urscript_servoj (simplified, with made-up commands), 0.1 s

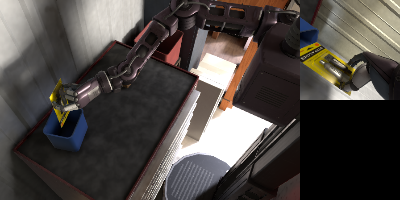R joints 91 -10 -110 74 -15 -30 32, 565 306 286, 94 30 -13, -30 95 0, 53, tips 13 6 104, 20 68 105, 6 73 105, -8 35 47, -18 35 43. Torso joints 857. Camera 151 567 902, 25 -51 -83, -87 -49 4
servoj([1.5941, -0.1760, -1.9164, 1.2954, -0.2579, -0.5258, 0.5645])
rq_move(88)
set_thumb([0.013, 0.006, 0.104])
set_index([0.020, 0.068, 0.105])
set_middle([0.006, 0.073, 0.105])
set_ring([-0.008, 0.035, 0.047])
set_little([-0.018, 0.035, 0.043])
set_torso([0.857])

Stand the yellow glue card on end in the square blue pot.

servoj([1.5717, -0.1737, -1.9109, 1.2871, -0.2745, -0.5161, 0.5546])
rq_move(135)
set_thumb([0.014, 0.024, 0.103])
set_index([0.020, 0.059, 0.104])
set_middle([0.005, 0.063, 0.103])
set_ring([-0.008, 0.035, 0.048])
set_little([-0.018, 0.035, 0.042])
set_torso([0.859])
